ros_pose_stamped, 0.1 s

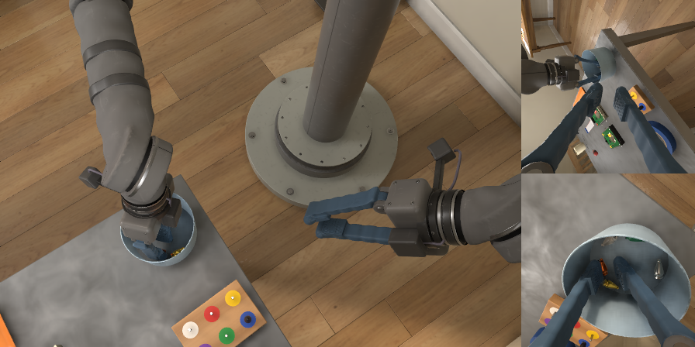R 668 5 24, 22 9 -97, -90 -38 -24, 17. L 517 209 196, 34 -69 -64, 1 68 -73, 17. Camera 697 232 859, -26 -19 -95, -59 81 1
right_pose: {position: {x: 0.6684, y: 0.0052, z: 0.0241}, orientation: {x: -0.828, y: 0.549, z: -0.065, w: 0.099}}
right_gripper: {position: 0.0168}
left_pose: {position: {x: 0.5173, y: 0.2085, z: 0.1955}, orientation: {x: -0.064, y: 0.904, z: -0.392, w: 0.158}}
left_gripper: {position: 0.0171}

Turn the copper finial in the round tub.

right_pose: {position: {x: 0.6624, y: 0.0025, z: 0.0243}, orientation: {x: -0.830, y: 0.550, z: -0.052, w: 0.076}}
right_gripper: {position: 0.0167}
left_pose: {position: {x: 0.5173, y: 0.2083, z: 0.1958}, orientation: {x: -0.064, y: 0.904, z: -0.392, w: 0.158}}
